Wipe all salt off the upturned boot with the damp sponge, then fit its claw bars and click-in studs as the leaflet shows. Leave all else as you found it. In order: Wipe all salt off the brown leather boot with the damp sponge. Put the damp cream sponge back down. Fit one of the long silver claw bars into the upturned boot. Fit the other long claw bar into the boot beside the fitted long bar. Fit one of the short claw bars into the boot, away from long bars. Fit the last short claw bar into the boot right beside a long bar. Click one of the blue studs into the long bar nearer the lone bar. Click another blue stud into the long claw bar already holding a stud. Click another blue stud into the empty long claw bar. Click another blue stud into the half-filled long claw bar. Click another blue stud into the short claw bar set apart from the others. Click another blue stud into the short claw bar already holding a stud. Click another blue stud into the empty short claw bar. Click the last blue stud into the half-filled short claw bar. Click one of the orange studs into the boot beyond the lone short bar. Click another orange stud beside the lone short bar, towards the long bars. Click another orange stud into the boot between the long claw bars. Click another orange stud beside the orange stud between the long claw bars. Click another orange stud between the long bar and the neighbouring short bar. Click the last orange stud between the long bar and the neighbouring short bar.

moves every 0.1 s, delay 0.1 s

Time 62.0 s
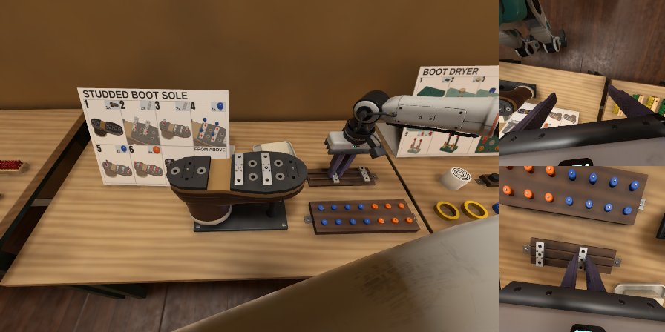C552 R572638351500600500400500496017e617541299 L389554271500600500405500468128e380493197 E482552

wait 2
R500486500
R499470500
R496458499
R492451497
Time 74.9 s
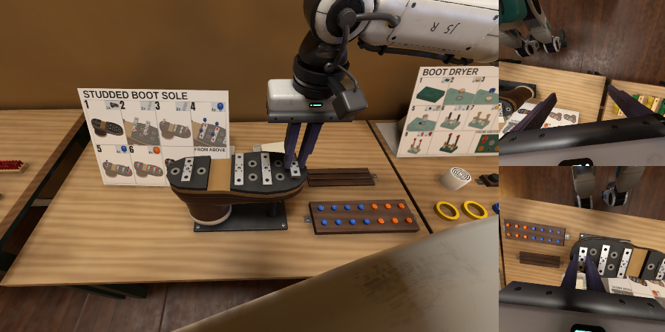C552 R525582317500600500400500497016e599524313 L389554271500600500405500468128e380493197 E482552

R500508500500500500500
R500504500
hold
hold
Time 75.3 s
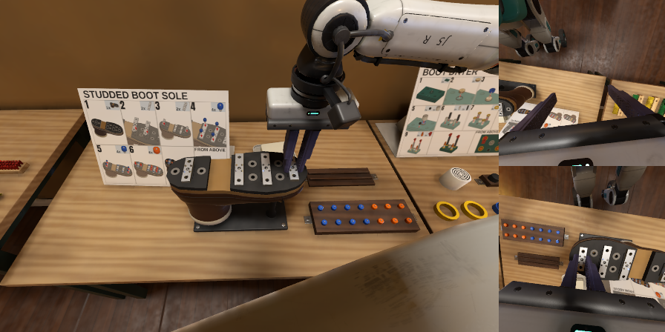C552 R525585318500600500400500498016e599525313 L389554271500600500405500468128e380493197 E482552

R500500500
hold
hold
hold
R500500500500500500511
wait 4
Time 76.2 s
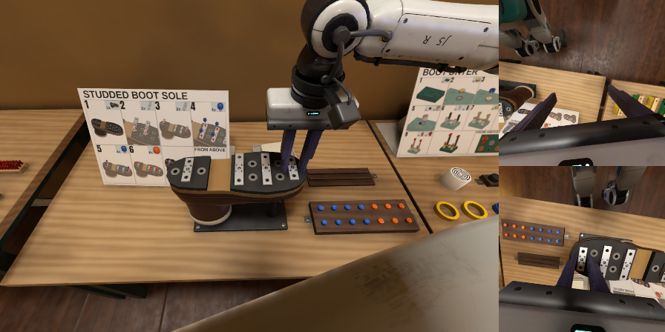C552 R525585318500600500400500498027e599525313 L389554271500600500405500468128e380493197 E482552

hold
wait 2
R502490500
R507482501
R519486502
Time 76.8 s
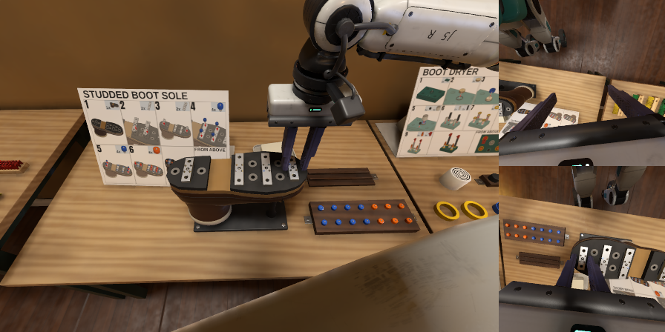C552 R525584318500600500400500498027e600524313 L389554271500600500405500468128e380493197 E482552

R532495502
R542502503
R546509504
R539523503
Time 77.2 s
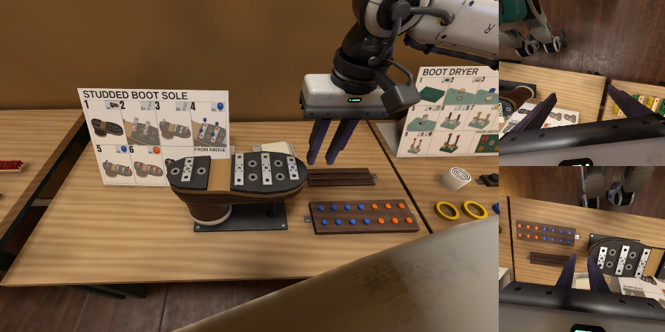C552 R540581319499600500400499498027e611525305 L389554271500600500405500468128e380493197 E482552

R529536502
R517546502
R509551501
R506553500e503510496
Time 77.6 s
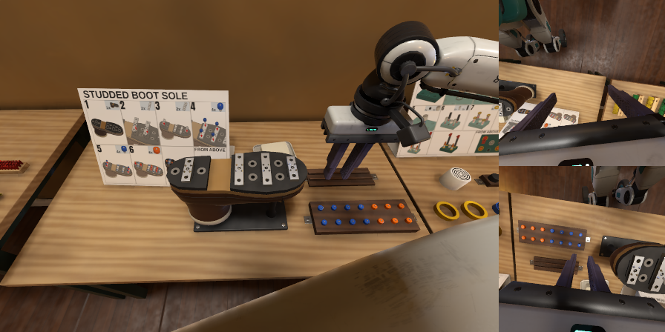C552 R552598320500600500400500498027e622531294 L389554271500600500405500468128e380493197 E482552

R505552501e500509499
R504552501
R503552500
R501546500
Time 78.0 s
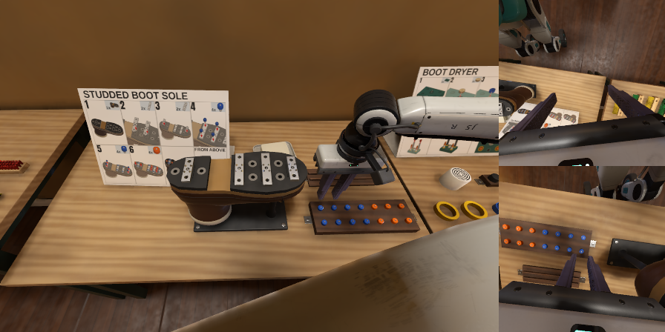C552 R554622320500600500400500498027e622536293 L389554271500600500405500468128e380493197 E482552

R500537500
R500524500
R500514500
R500506500
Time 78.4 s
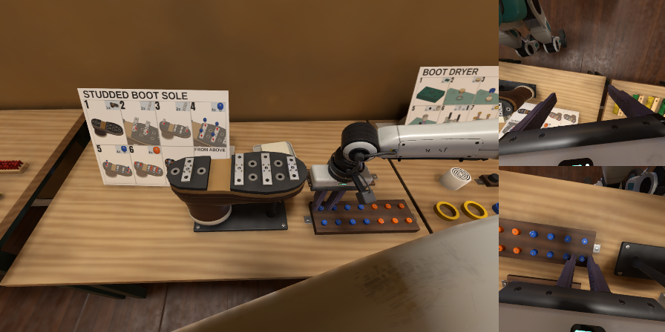C552 R554636320500600500400500498027e620541295 L389554271500600500405500468128e380493197 E482552

hold
hold
R500499500500499500500
hold
